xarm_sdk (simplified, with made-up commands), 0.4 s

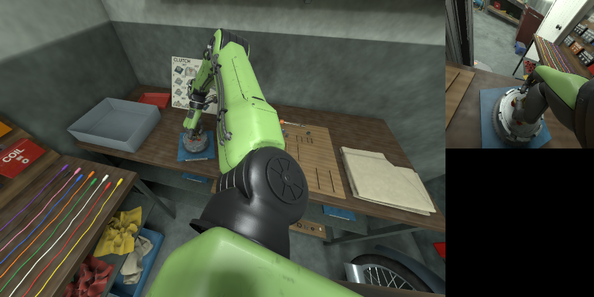R 392 -471 97, -12 1 -99, 15 99 -1, 10, tips 17 29 107, 18 65 108, 7 44 71, -10 40 64. Base. Head -66 52. Camera 80 -69 636, 25 -56 -79, -91 -41 0
arm.set_servo_cartesian([392.5, -470.8, 97.1, -179.3, -7.1, 171.3])
arm.set_gripper_position(92)
arm.move_thumb(17.2, 28.8, 106.9)
arm.move_index(17.6, 64.8, 108.1)
arm.move_middle(6.7, 43.8, 71.0)
arm.move_ring(-10.0, 40.0, 63.8)
base.move(0.0, 0.0, 0.0)
head.move(-66.0, 52.1)

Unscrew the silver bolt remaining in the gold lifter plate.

arm.set_servo_cartesian([393.5, -470.7, 95.3, -179.1, -6.9, 171.0])
arm.set_gripper_position(89)
arm.move_thumb(17.2, 28.7, 107.0)
arm.move_index(17.7, 64.4, 108.3)
arm.move_middle(6.6, 43.8, 73.7)
arm.move_ring(-10.0, 40.3, 65.4)
